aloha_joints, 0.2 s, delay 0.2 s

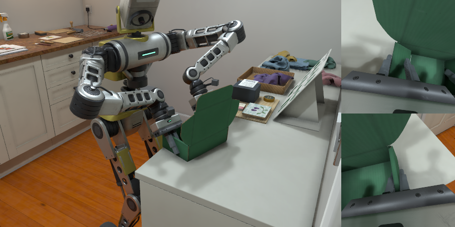R joints 81 43 -109 134 -151 87 -73, 402 -150 23, 63 -8 -77, -12 -99 0, 9. L joints 107 20 -121 127 -135 73 -67, 424 48 70, 65 -6 -75, -12 -99 -2, 35. Torso joints 385. Base. Camera 976 -843 597, -60 68 -43, 75 66 1
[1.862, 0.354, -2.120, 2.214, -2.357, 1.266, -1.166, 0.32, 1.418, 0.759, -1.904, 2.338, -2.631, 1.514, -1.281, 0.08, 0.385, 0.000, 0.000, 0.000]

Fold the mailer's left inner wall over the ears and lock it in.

[1.817, 0.295, -2.175, 2.159, -2.375, 1.293, -1.171, 0.20, 1.401, 0.752, -1.921, 2.326, -2.668, 1.508, -1.268, 0.00, 0.384, 0.000, 0.000, 0.000]
